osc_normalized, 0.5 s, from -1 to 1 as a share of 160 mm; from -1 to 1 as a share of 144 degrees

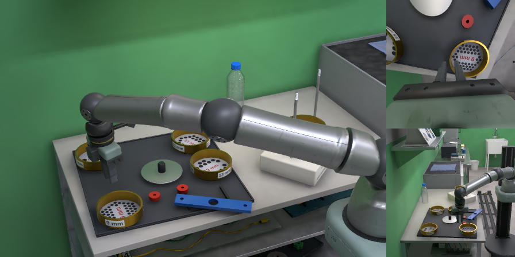R 580 -450 830, -9 -2 -100, -26 97 0, 19. Camera 820 860 1761, -30 -81 -51, -93 36 -2

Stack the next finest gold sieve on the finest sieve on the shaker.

[0.035, 0.003, -0.089, 0.000, 0.000, 0.000, 0.66]
